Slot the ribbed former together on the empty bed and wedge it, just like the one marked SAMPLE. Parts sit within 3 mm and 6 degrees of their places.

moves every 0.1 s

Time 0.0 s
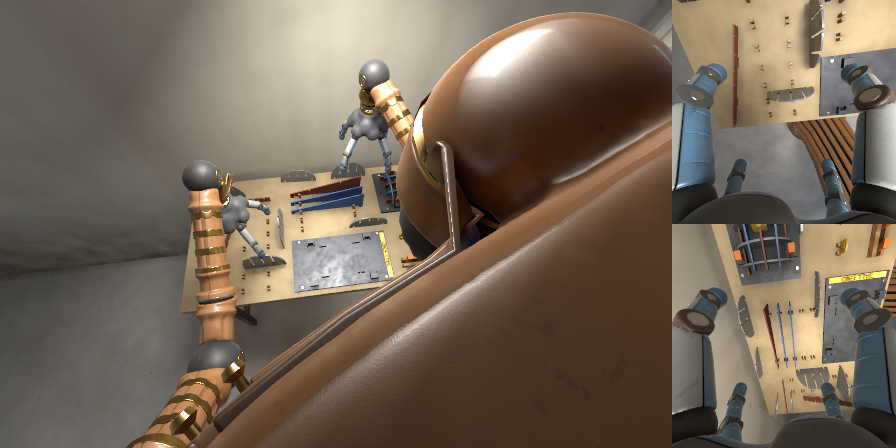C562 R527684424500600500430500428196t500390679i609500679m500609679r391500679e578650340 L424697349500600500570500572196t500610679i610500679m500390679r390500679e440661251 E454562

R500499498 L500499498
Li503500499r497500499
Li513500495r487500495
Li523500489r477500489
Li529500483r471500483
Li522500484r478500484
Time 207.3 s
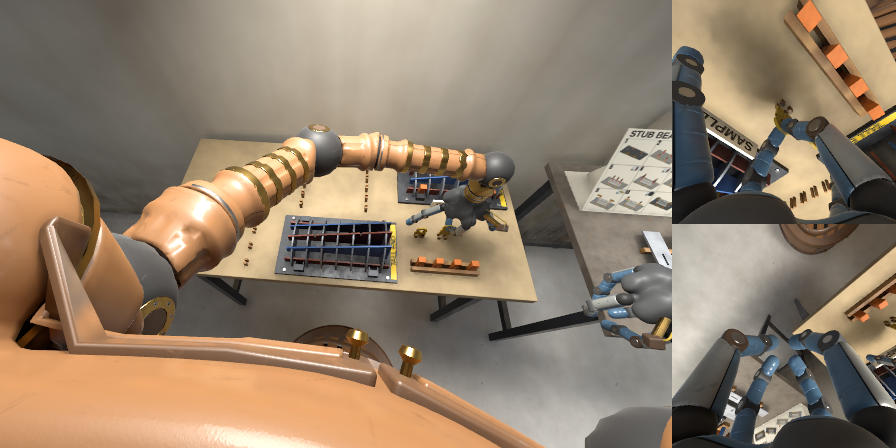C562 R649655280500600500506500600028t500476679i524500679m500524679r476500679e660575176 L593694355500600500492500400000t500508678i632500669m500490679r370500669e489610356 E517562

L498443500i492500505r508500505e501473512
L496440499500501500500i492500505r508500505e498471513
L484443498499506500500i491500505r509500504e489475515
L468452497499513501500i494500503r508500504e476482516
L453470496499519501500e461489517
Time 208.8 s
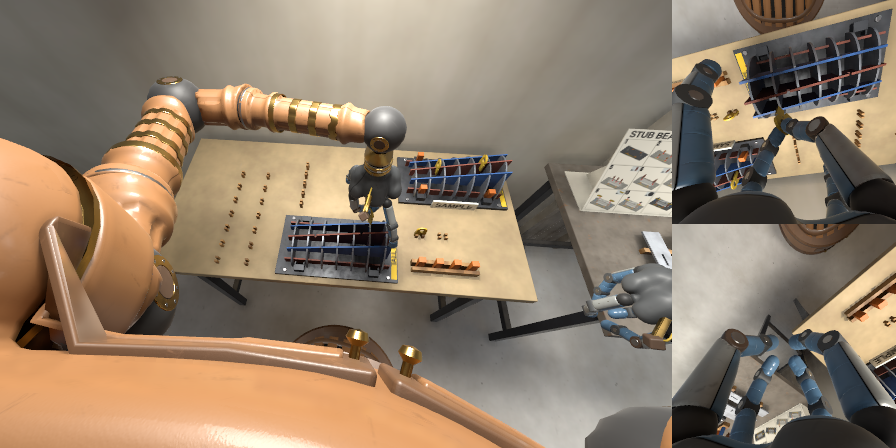C562 R650655280500600500506500600028t500476679i524500679m500524679r476500679e660575176 L521661349502600500410501457000t500508678i616500677m500490679r385500677e418593368 E517562

L436500494499526501500e440485482
L437500494500526501500
L439502495500524501500
L450514495499520501500
L464528496499514501500
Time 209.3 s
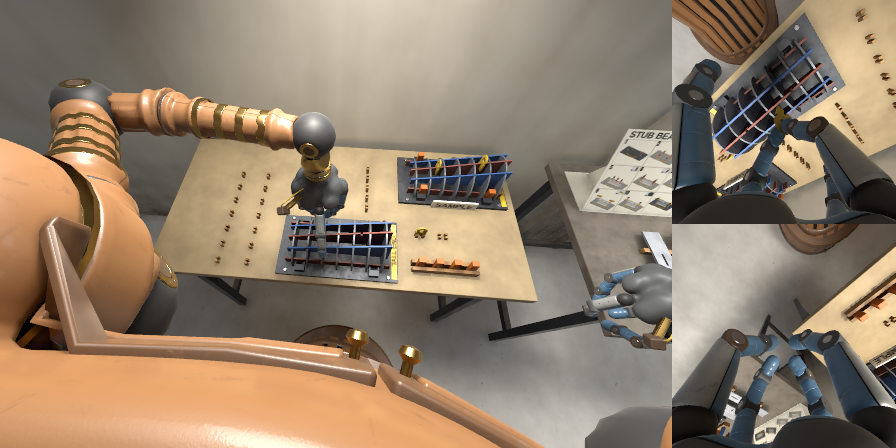C562 R650655280500600500506500600028t500476679i524500679m500524679r476500679e661575176 L492662347501600500400501498000t500508678i616500677m500490679r385500677e385586354 E517562

L481533498499507501500t500474481i499500500m501541465
L494529500500502501500e499511496
L499520500e504508500
L500511499e503504501
hold
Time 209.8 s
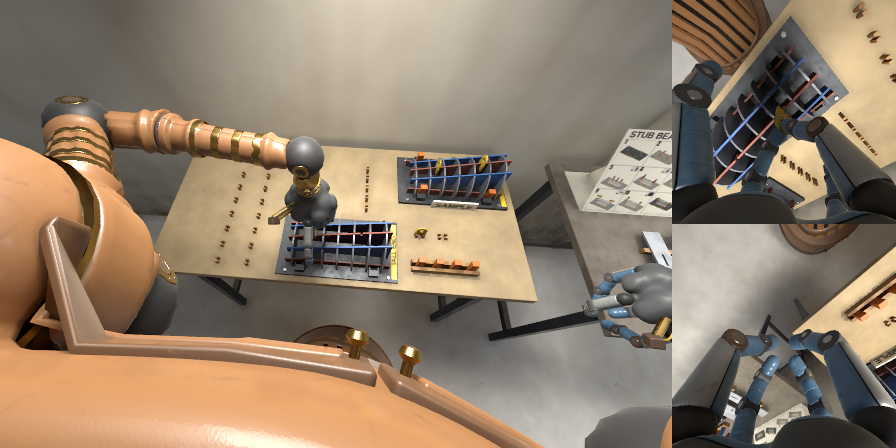C562 R650656280500600500506500600028t500476679i524500679m500524679r476500679e661575176 L485677346500600499400500508000t500508678i615500677m500490679r385500677e382591351 E517562

hold
hold
hold
L499500499t500472479m500540466
L498502500500500499500
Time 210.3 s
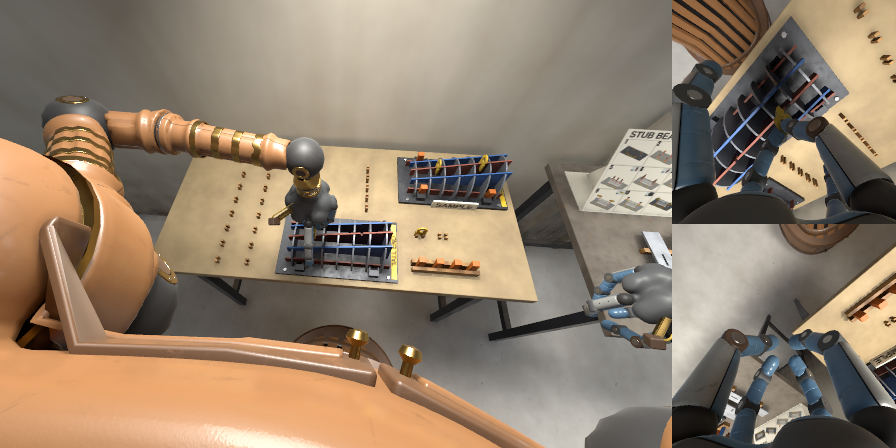C562 R650655280500600500506500600028t500476679i524500679m500524679r476500679e661575176 L485677346500600499400500508000t500507678i615500677m500490679r385500677e382591351 E517562

L497503500499500498500
L497504500499501497500
L497504500
L498505499500500499500
L499505499
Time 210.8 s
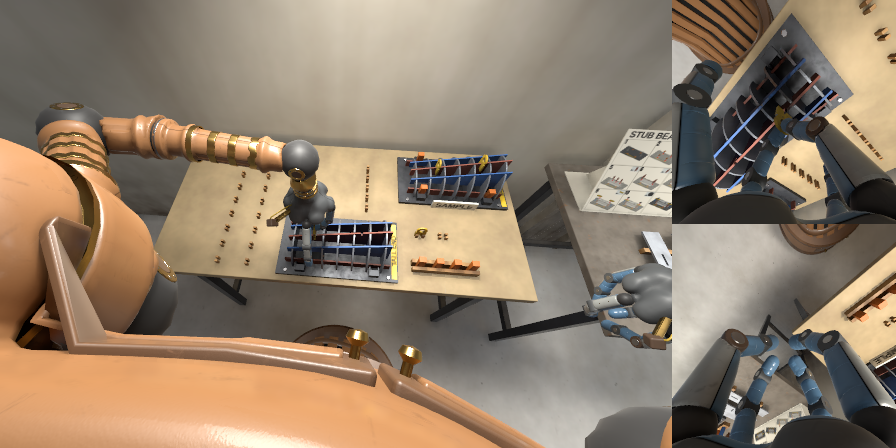C562 R650655280500600500506500600028t500476679i524500679m500524679r476500679e661575176 L485680346503600498400503508000t500507678i615500677m500490679r385500677e380593348 E517562

L499505500
L499504500
L499504499
L499504499501500499500
L499504499
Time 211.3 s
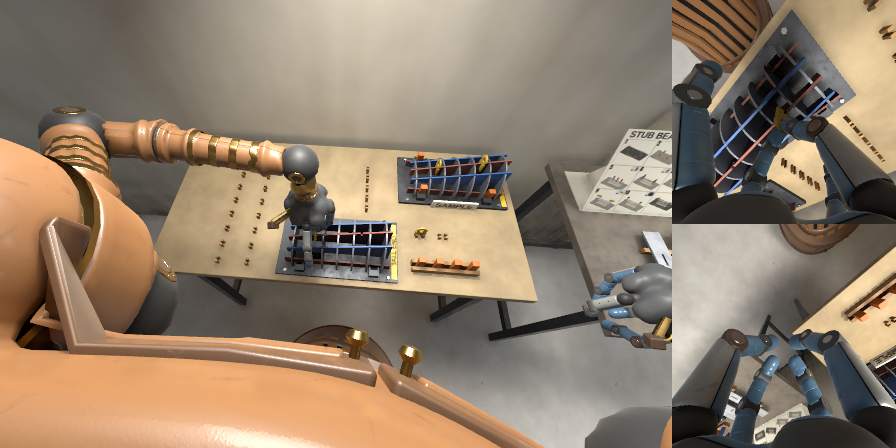C562 R650655280500600500506500600028t500476679i524500679m500524679r476500679e661575176 L485683347504600499400504508000t500507678i615500677m500490679r385500677e379594348 E517562

L498503499
L498503499
L499503499
L499503499
L499502500501499499500
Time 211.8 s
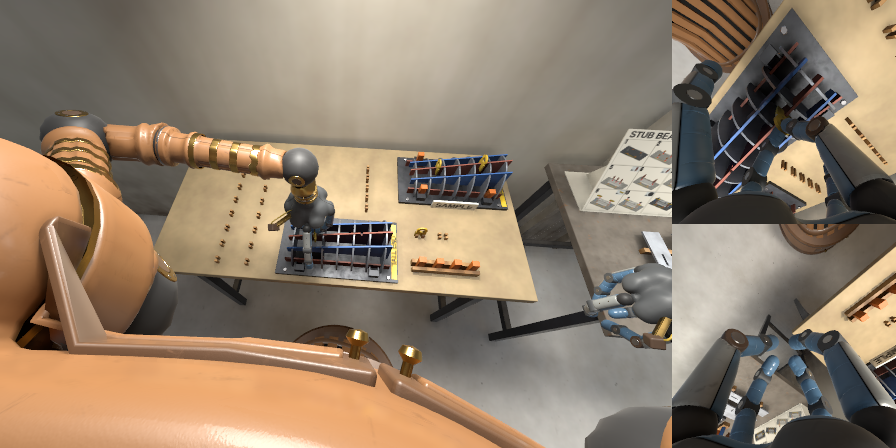C562 R650655280500600500506500600028t500476679i524500679m500524679r476500679e661575176 L485685346504600499400504508000t500507678i615500677m500490679r385500677e379595347 E517562

L499502500
L499503499
L499503499
L499503499
hold
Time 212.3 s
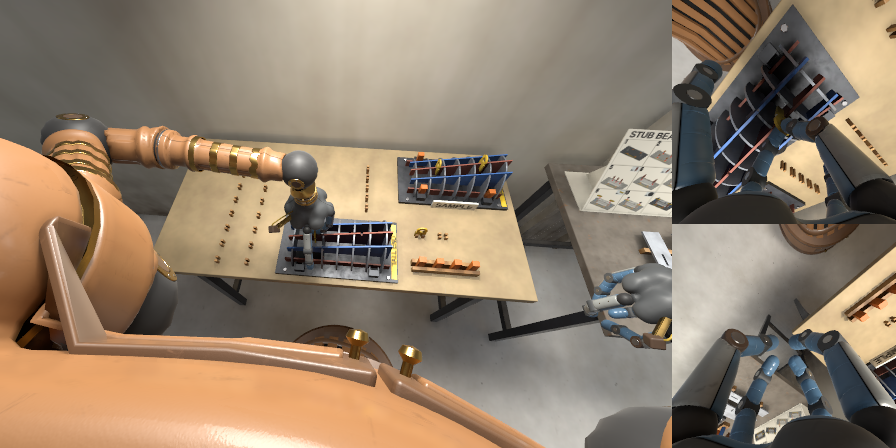C562 R650655280500600500506500600028t500476679i524500679m500524679r476500679e661575177 L485686347505600500400505508000t500507678i615500677m500490679r385500677e379597346 E517562

hold
Lt500479485m500532476
L499500499t500493495m500512493
L499499499t500501500m500499500
L499497499t500501500m500499500
L498491499t500501500m500498500
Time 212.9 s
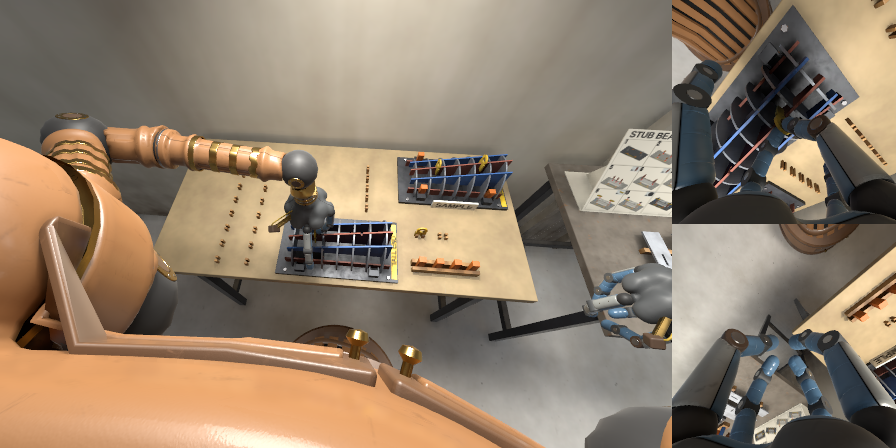C562 R650655280500600500506500600028t500476679i524500679m500524679r476500679e661575176 L485685346505600500400505508003t500510679i615500677m500488680r385500677e379596346 E517562

L499483499t500501499m500499499
L504473500500498501500t500505499i507500497m500496499r493500497
L512469501500494502500t500506500i519500490r483500491
L531480503501485504500t500505501i520500489r481500489
L548495505501476506500i518500488r484500489e563518534
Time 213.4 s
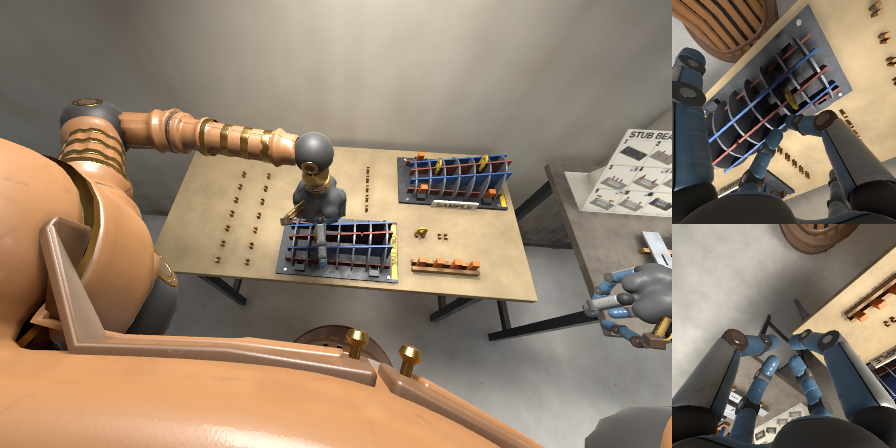C562 R650655280500600500506500600028t500476679i524500679m500524679r476500679e662575177 L495674348501600501400501491013t500516678i634500667m500484678r367500668e387594353 E517562

L558503505501472507500i513500490r486500489e576521534
L560503505502471507500i509500493r490500492
L558502505503472507500i505500495r493500494
L557502504504472506500i502500498
L557503505506472506500i501500499e576509509
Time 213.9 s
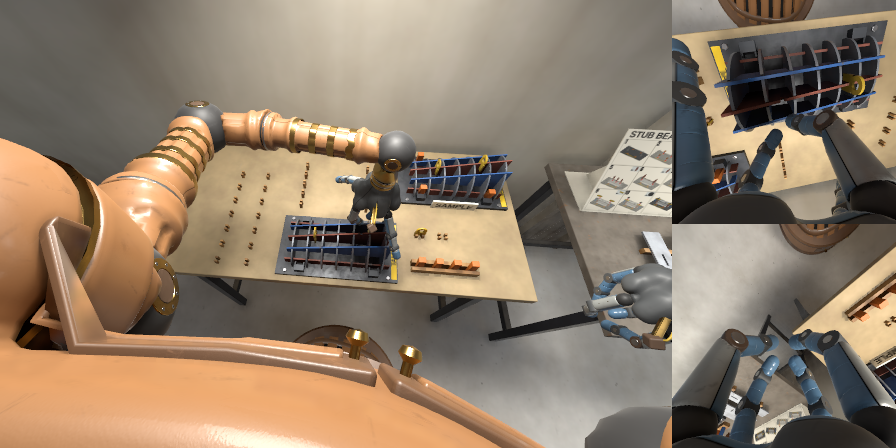C562 R650656280500600500506500600028t500476679i524500679m500524679r476500679e660575176 L526676351486599501421489440014t500517679i642500661m500483679r355500658e428605366 E517562

L558503505506472506500i505500496e576505504
L559503506507472506500r499500500e575498501
L558503506508472505500i502500498e575482501
L558502506509472505500e576470499
L557502507509473505500e575475491
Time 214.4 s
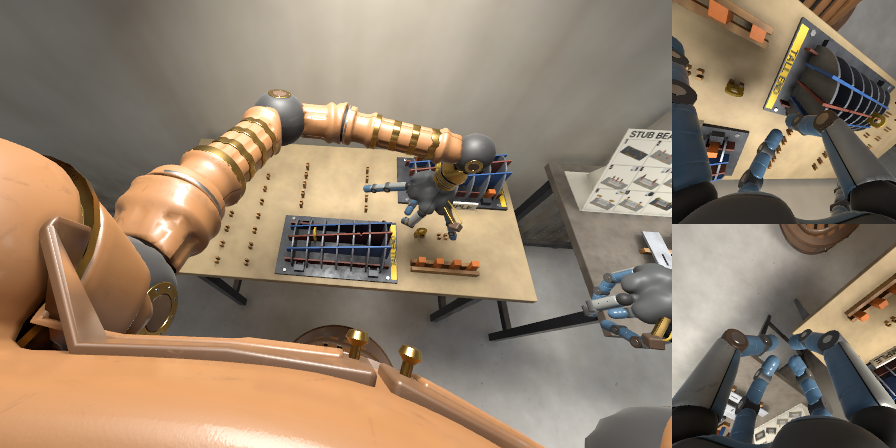C562 R649656280500600500506500600028t500476679i524500679m500524679r476500679e660575176 L558677354471596502465492407014t500517679i646500657m500483679r354500657e471599367 E517562

L553507506509475504500e569491481
L546513505508478503500e560500476
L528520504505486501500
L509524503503495500500
L499519502
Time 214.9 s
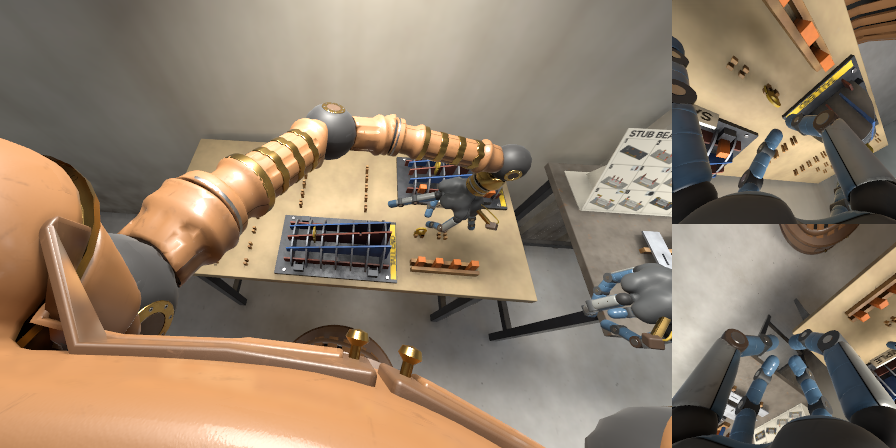C562 R649655280500600500506500600028t500476679i524500679m500524679r476500679e660575177 L574687356464593502493499400014t500517679i646500657m500483679r354500658e496599357 E517562

L497511501501501498500
hold
L499501500
hold
hold
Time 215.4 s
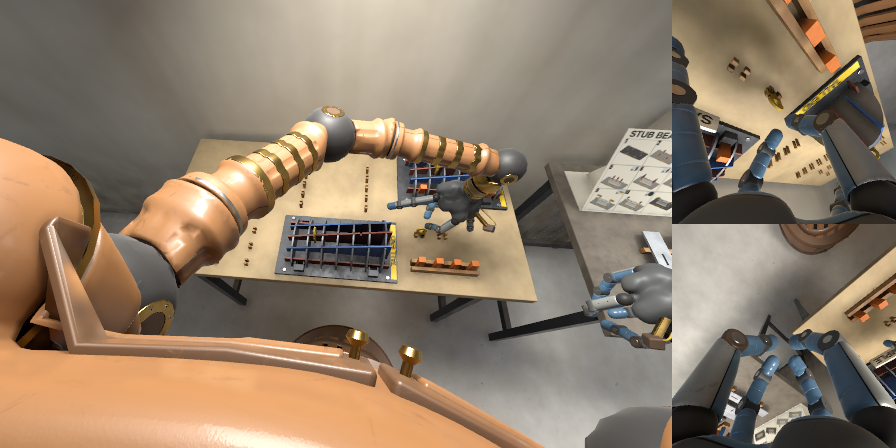C562 R649655280500600500506500600028t500476679i524500679m500524679r476500679e660575176 L574689357466594502492500400014t500517679i646500657m500483679r354500658e496601357 E517562

L498507500
L497515501
L498522501
L499524502
L499521500e506507493
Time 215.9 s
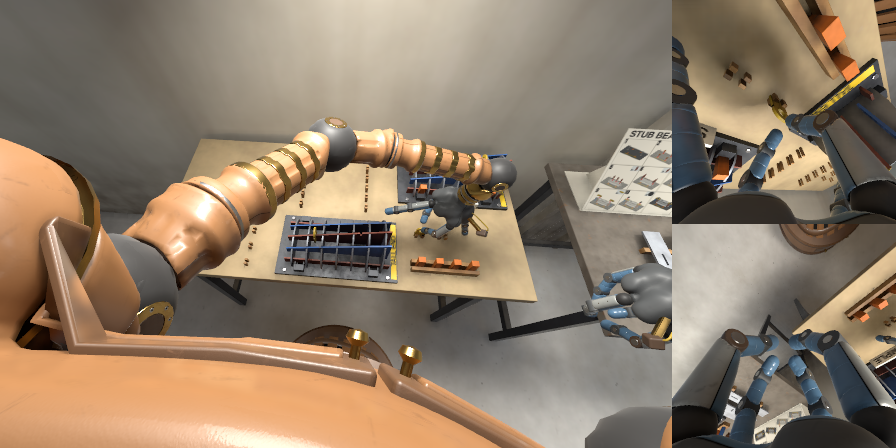C562 R649655280500600500506500600028t500476679i524500679m500524679r476500679e660575176 L574698357465594502492499400014t500517679i646500657m500483679r354500658e497605354 E517562

L499514499e505503495
L498506499
L498501499
hold
hold
L499499499t500495500m500504500
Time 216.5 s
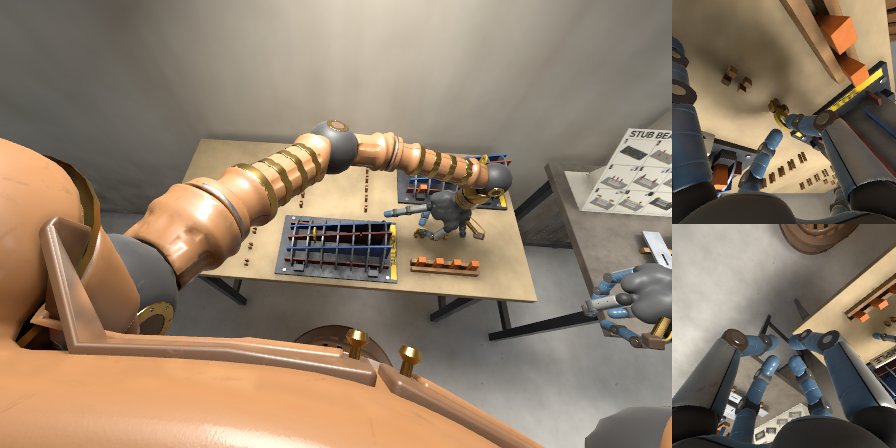C562 R649656280500600500506500600028t500476679i524500679m500524679r476500679e660575176 L574702357466594503492500400014t500517679i646500657m500483679r354500658e498607353 E517562

L499500498
L498500497t500495500m500505500
Lt500495500m500505500
Lt500495500m500505500
Lt500499499m500501499
